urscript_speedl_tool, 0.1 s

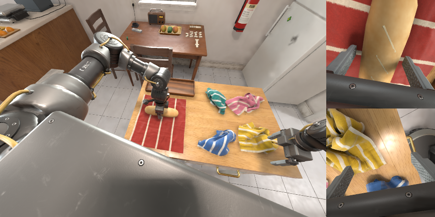R 502 519 107, 0 100 0, -37 0 -93, 110. L -13 620 376, 1 99 10, 15 -10 98, 88. Base. Camera 1491, 0 84 54, 100 0 0

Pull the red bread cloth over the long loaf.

speedl(in_tool([0.000, 0.000, 0.000, 0.00, 0.00, 0.00]), a=5) # right
rq_move(0) # right
speedl(in_tool([0.000, 0.010, -0.086, 0.00, 0.00, 0.00]), a=5) # left
rq_move(50) # left
set_base([0.000, 0.000, 0.00])
